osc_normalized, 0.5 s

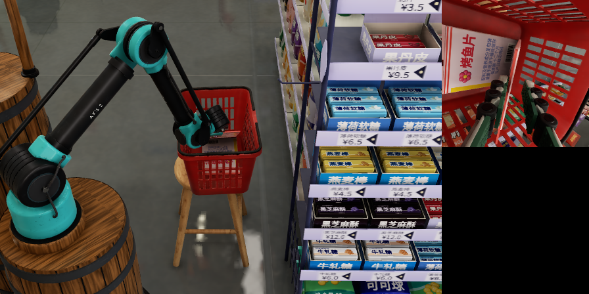R 113 692 638, -53 46 -71, -54 47 70, 21. Camera 1248 -364 1826, -56 54 -63, 70 72 -1

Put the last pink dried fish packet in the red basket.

[0.072, -0.060, -0.375, -0.213, -0.246, -0.011, 0.37]
